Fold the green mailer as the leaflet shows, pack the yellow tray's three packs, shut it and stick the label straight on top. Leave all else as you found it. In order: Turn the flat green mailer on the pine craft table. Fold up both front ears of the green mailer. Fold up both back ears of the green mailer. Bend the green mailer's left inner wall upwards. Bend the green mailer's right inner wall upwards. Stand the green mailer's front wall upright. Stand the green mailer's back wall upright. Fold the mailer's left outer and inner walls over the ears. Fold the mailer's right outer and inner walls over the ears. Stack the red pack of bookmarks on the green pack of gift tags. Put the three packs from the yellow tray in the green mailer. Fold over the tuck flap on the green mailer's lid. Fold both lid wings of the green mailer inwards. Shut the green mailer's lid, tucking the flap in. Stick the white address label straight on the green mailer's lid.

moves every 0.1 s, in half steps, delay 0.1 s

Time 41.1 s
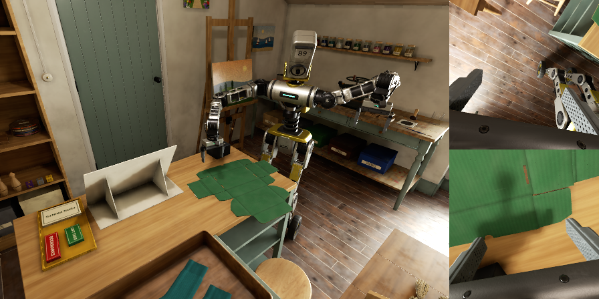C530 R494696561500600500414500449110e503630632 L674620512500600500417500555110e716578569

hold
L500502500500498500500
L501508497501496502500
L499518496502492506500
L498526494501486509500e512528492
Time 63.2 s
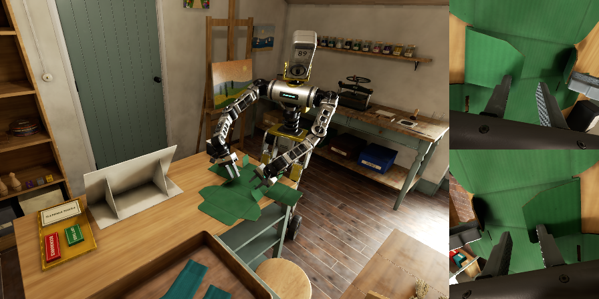C530 R527706530546582466433557548035e518646618 L548706515453582533434443549036e628643541

R510530493 L488530508495500503500
R504518495 L493518505
R501502497 L497502502
R502468499502500503500 L498470501499500496500
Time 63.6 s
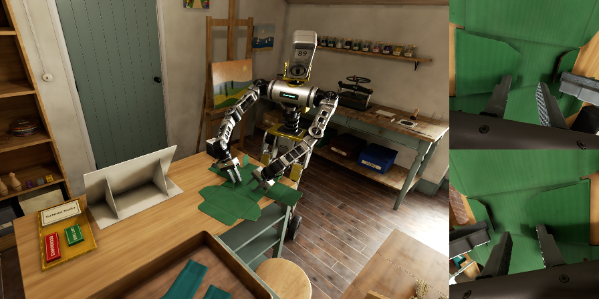C530 R529711528546582466433557548035e523648614 L546711517452582531435443550036e625645544

R502438499505500507500 L498438501499500491500
R502422499508500512500 L500422500496500483500e509452474
R501426504511500517506 L506424501494500480507
R503446525511500517500e466464518 L528442510492500481500
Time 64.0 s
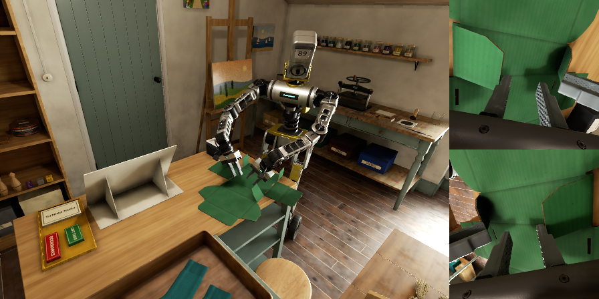C530 R530696528539587471429548551041e518642616 L546696517461588528429452552037e628637539

R505468550512500514500 L555466520490500482500
R513484561513500515505 L574482520489500483508
R531496559517500522500 L587498506489500483500
R548510552521500527500 L597516489489500483508
